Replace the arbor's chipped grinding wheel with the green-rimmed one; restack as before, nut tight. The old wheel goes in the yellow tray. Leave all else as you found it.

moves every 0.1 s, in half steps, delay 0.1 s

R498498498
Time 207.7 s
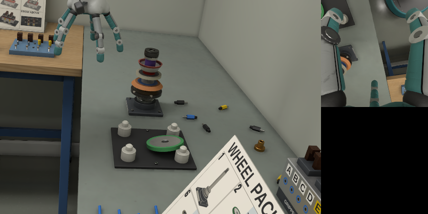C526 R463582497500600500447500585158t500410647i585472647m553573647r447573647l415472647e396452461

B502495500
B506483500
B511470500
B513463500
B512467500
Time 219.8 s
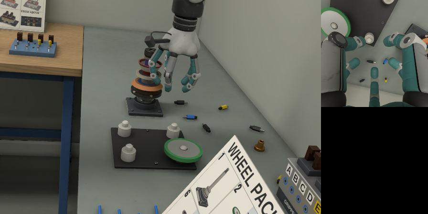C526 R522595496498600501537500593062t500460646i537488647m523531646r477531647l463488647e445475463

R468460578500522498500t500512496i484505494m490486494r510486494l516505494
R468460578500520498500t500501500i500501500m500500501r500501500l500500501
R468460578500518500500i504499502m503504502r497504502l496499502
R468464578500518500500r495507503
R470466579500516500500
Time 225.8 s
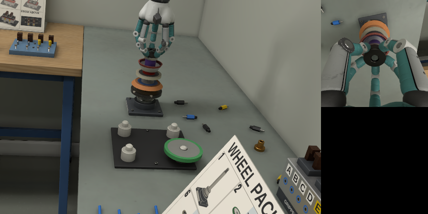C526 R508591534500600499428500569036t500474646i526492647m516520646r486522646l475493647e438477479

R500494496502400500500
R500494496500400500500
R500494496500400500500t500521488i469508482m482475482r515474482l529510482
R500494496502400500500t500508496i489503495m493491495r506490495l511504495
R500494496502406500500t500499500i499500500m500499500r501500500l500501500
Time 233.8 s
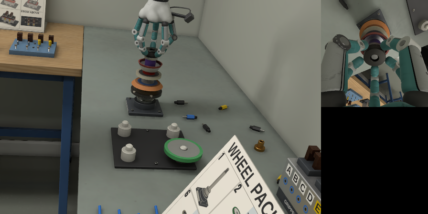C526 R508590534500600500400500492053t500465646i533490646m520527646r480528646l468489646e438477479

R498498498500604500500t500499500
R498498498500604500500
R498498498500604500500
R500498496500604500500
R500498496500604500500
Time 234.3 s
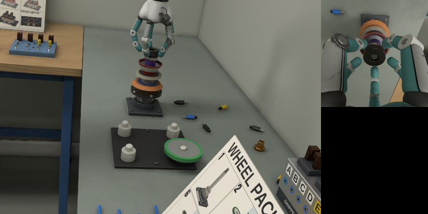C526 R508590534500600500431500573056t500464646i534489646m521529646r479529646l466489647e438477479

R500498496500604500500
R498498498500604500500
R498498498500604500500
R498498498500604500500
R500498496500604500500
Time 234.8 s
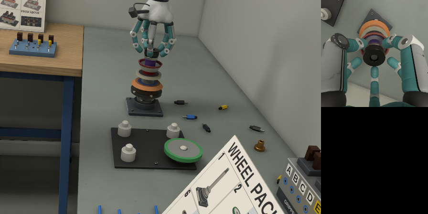C526 R508590534500600500533500594056t500464646i534489646m521529646r479529646l466489647e438477479

R500498496500604500500
R500498496500604500500
R498498498500604500500
R498498498502604500500
R500498498502604500500
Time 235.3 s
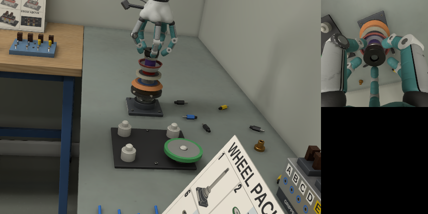C526 R508590534500600500597500523056t500464646i534489646m521529646r479529646l466489647e438477479

R500496496500604500500
R500498496500604500500
R498498498500604500500
R498498498500604500500
R498498498500604500500
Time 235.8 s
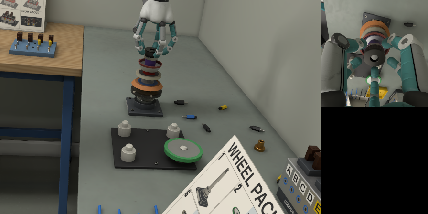C526 R508590534500600500573500431056t500464646i534489646m521529646r479529646l466489647e438477479

R500498496500604500500
R500498496500604500500
R500498496500604498500
R498498498500604498500i499500500m499500500l501501500
R498496498500604500500t500504500i496502500m497497500r502497500l504502500
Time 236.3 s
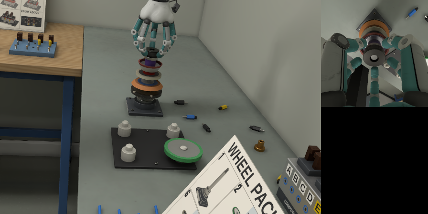C526 R508590533500600500492500400056t500464646i534489646m521529646r479529646l466489647e438477478

R500496498500600500500t500507500i493503500m495494500r504494500l508503500
R500498496500568500500t500510500i490503500m494492500r505492500l510503500
R498498496500526500500t500511500i489503500m493491500r506491500l511503500
Rt500509500i495501500m497496500r506492500l505502500
Rt500507496i489504494m493491494r506492495l512504494
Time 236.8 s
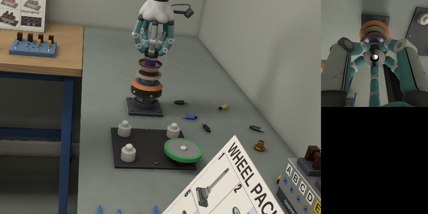C526 R508589534500600500437500423039t500473648i526491648m516523648r483523648l474492648e438477478

R498500498500496500500t500517489i475509484m484478484r514480485l526508483
R498500496500464500500t500527482i464512473m477469473r521470474l537511472
R498498496500424500500i464511474l536512473
R500496496500402500500m479470475
R500496496500396500500l535513474
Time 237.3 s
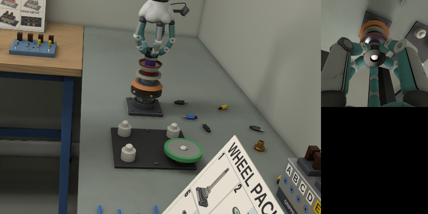C526 R508590534500600500480500402036t500474646i525493646m515521646r484521645l476491646e438477479

R500496496500394500500r522472476
R500496496500394500500
R500496498500396500500
R500496498500396500500
R500496498500396502500t500525485i464509475
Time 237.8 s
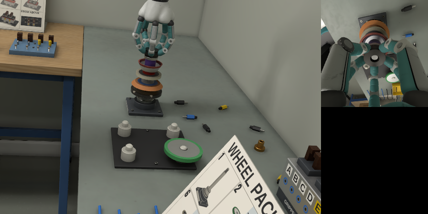C526 R508590534500600500564499423037t500474646i525493646m515521646r484521645l476492646e438477479

R500496498500396502500
R500496498502396500500
R500496498502396500500
R500496498500396500500
R500496498500396500500
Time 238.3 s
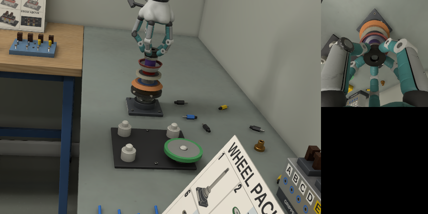C526 R508590533500600500598500521036t500474646i525493646m515521646r484521645l476492646e438477478

R500496498500396500500i464509475r522473476
R500496498500396500500
R498496498500394500500
R498496498500394500500r522473477l534513475
R498496498500396500500
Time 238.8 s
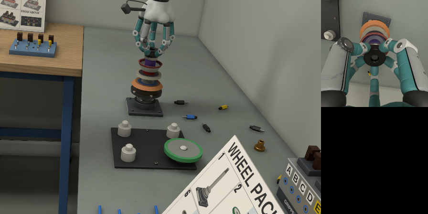C526 R508590533500600500535500594036t500474646i525492646m515521646r484522645l476492646e438477479

R498496498500396500500
R498496498500396500500
R498496498500396500500
R498496498500396500500
R498496498500396500500
